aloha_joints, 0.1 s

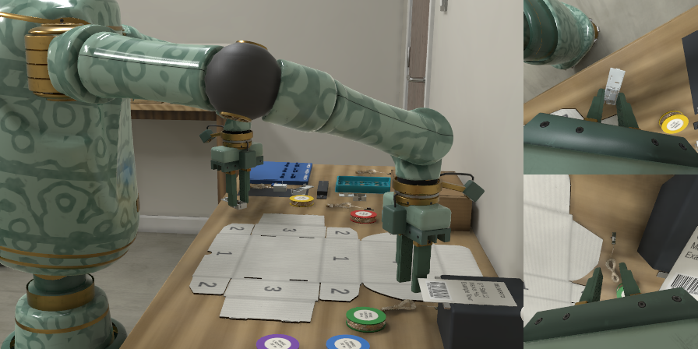R joints 98 46 -111 73 -108 83 -10, 567 -358 868, 0 0 -100, 20 -98 0, 31. L joints 85 45 -101 127 98 -96 58, 362 163 851, 1 0 -100, 83 56 1, 22. Torso joints 303. Base. Camera 225 -1239 1252, 13 96 -24, 99 -13 0
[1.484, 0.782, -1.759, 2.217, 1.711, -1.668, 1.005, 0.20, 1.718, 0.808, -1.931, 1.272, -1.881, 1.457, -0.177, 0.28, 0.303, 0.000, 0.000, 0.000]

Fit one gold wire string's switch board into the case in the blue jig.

[1.591, 0.837, -1.721, 2.220, 1.864, -1.712, 0.947, 0.13, 1.718, 0.807, -1.931, 1.272, -1.881, 1.457, -0.176, 0.28, 0.303, 0.000, 0.000, 0.000]
